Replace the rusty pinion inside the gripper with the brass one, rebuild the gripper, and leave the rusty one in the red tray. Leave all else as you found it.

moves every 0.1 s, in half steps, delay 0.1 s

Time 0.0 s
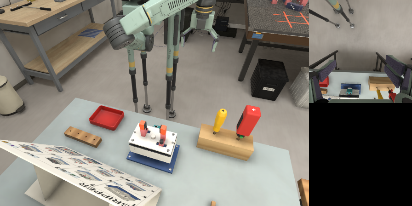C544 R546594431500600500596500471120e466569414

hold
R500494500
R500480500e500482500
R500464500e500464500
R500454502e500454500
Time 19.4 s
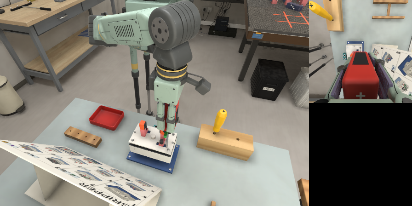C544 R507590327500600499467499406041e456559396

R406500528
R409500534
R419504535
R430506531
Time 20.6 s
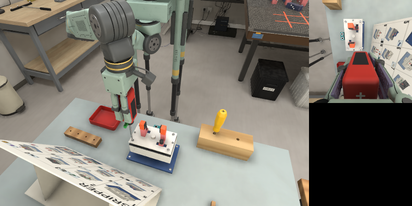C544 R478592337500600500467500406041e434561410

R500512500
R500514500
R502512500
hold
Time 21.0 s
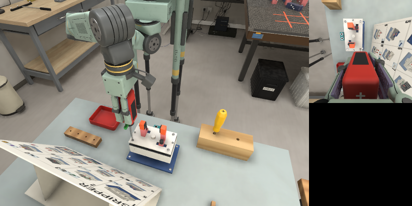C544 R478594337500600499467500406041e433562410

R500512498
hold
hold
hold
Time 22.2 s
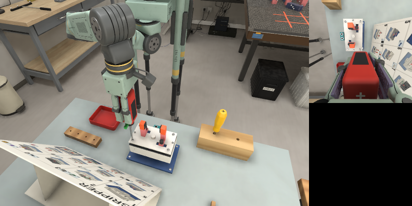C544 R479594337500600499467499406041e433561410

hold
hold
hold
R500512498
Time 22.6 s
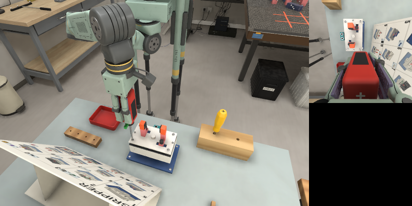C544 R479593337500600499467499406041e433561410

hold
hold
hold
hold
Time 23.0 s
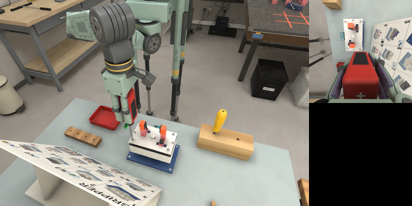C544 R479593337500600499467499406041e433561410

hold
hold
R500514498
hold
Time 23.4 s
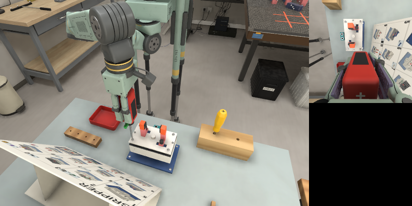C544 R479593337500600499467499406041e433561410

R500514498
hold
hold
hold
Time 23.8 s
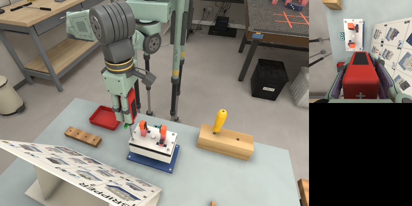C544 R479593337500600499467499406041e433561410

hold
hold
hold
R500498498
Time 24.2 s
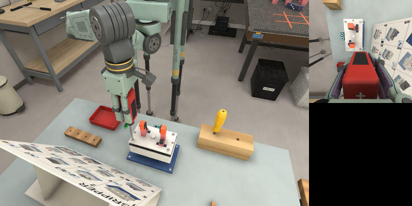C544 R479593337500600499467499406041e433561410

R500486500
R502482506
R505484518
R509490543
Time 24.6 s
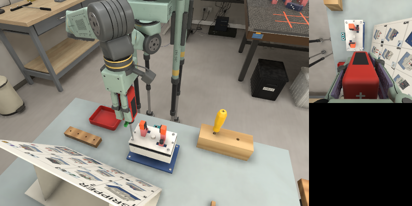C544 R479591338501600500467500406041e434561410

R516496561
R524500566
R526506556
R519508537
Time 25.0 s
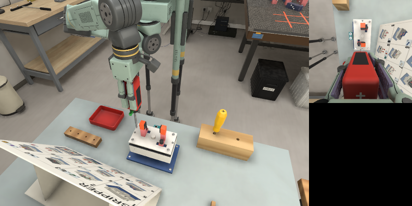C544 R482591349501600499467499406041e429559416

R509506519
R504502506
hold
hold
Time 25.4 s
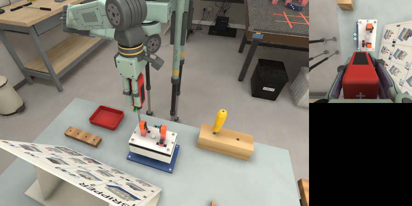C544 R484592353501600500467500406041e427559418

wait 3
R498500500
hold
R498506500
R500512502
R500516502
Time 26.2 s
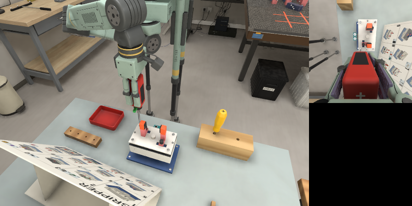C544 R484593353501600500467500406041e427559418

R500514500
hold
hold
hold
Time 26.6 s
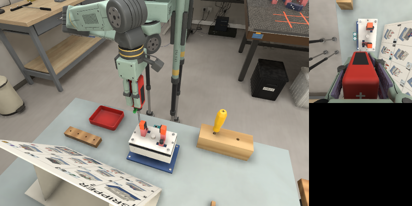C544 R484594353500600499467499406041e427560418

hold
hold
hold
hold
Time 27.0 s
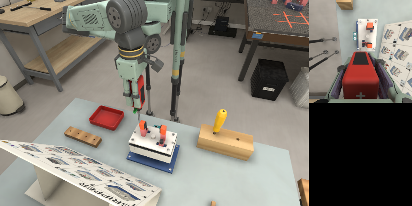C544 R484594353500600499467499406041e427560418

R500512498
hold
hold
R500512498500500500500
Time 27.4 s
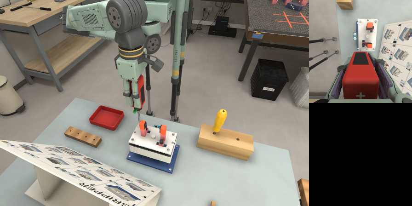C544 R484594353500600499467500406041e427560418

hold
hold
hold
hold
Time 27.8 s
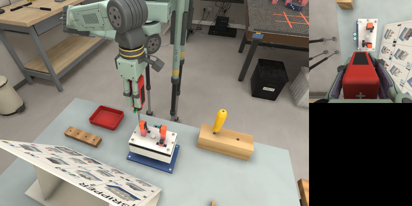C544 R484594353500600499467499406041e427560418

hold
hold
R498512498
hold
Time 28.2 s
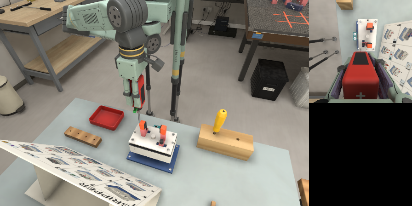C544 R484593353500600499467499406041e427560418

hold
hold
hold
hold
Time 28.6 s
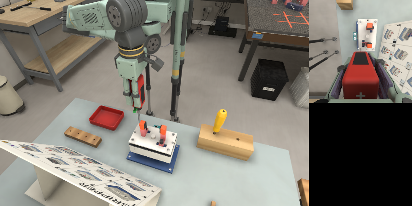C544 R484593353500600499467499406041e427560418

R500514498
hold
R500514498
hold
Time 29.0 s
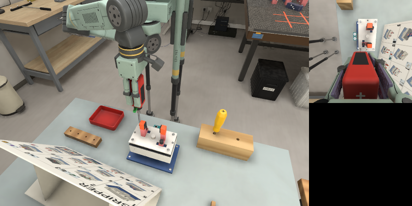C544 R484593353500600499467499406041e427559418

hold
hold
hold
hold
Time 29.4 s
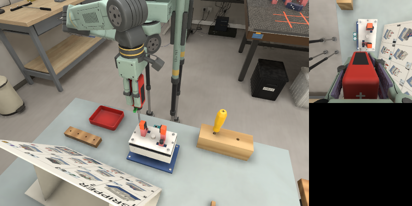C544 R484593353500600499467499406041e427559418

R498500498
R500488498
R510482497
R524482496
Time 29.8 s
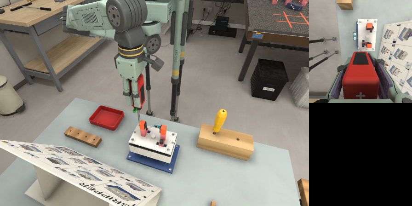C544 R484593353501600500467500406041e427559418

R555488488
R580496477
R592500470
R590502468
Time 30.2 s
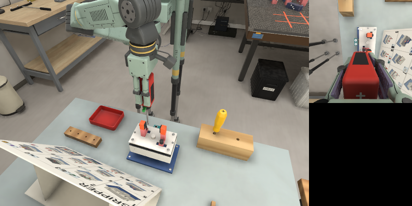C544 R494590350500600500467500406041e434557412

R580504467
R570506469
R548506479
R525506490
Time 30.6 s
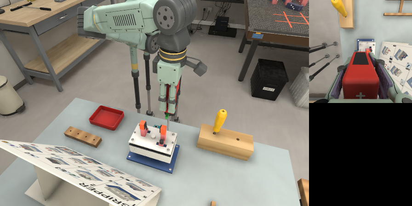C544 R511591344500600500467500406041e447556403

hold
hold
hold
hold
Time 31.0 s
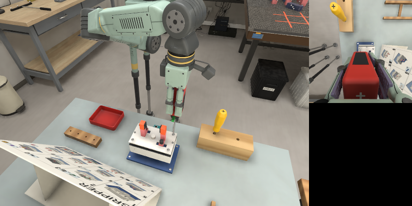C544 R514592342500600499467500406041e450557401

R500502500
R500506500
R500512500
R500514500
R500512500500500500500
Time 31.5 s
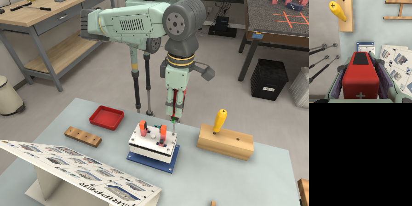C544 R514594342500600500467500406041e449557401

R500514500
hold
hold
hold
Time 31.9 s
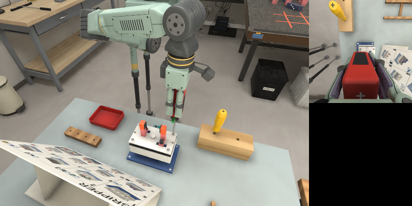C544 R514594343500600499467499406041e449557401

hold
hold
hold
hold
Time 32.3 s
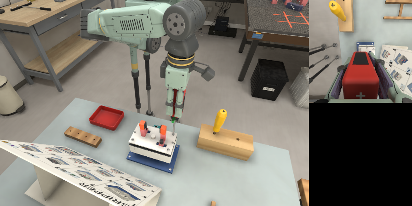C544 R514594343500600499467499406041e449557401

hold
hold
R500512498
hold
